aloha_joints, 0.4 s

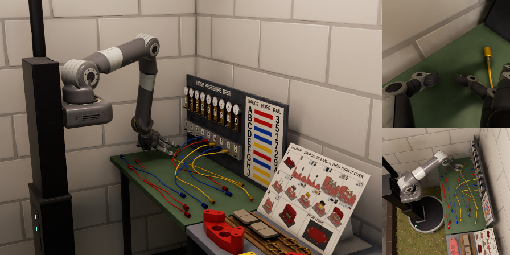R joints -21 72 14 106 1 -45 87, 550 399 30, 46 54 -71, 74 -68 -4, 29, tips 0 -27 158, 30 120 161, 0 25 160, -30 125 156. Torso joints 987. Base. Camera -508 -1946 830, 47 85 -26, 88 -48 -1
[-0.372, 1.254, 0.239, 1.854, 0.013, -0.787, 1.521, 0.19, 0.000, -0.027, 0.158, 0.030, 0.120, 0.161, 0.000, 0.025, 0.160, -0.030, 0.125, 0.156, 0.987, 0.000, 0.000, 0.000]

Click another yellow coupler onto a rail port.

[-0.389, 1.177, 0.222, 1.911, 0.122, -0.796, 1.487, 0.19, 0.000, -0.028, 0.158, 0.030, 0.125, 0.157, 0.000, 0.025, 0.160, -0.030, 0.124, 0.158, 0.987, 0.000, 0.000, 0.000]
